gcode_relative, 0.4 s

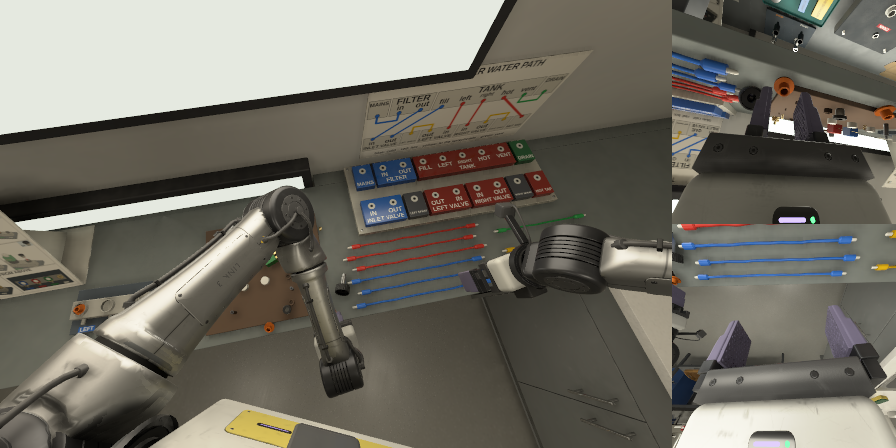R 370 -269 261, 7 5 -100, 52 -85 -1, 94. L 215 19 47, 50 22 -84, -48 87 -6, 29. Base. Head 12 69. Camera 215 12 767, 36 8 -93, 21 -98 0

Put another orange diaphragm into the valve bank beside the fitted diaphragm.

T2 G91 G1 X5.5 Y2.8 Z-8.8 A-0.3 B0.2 C0.0 S29.4
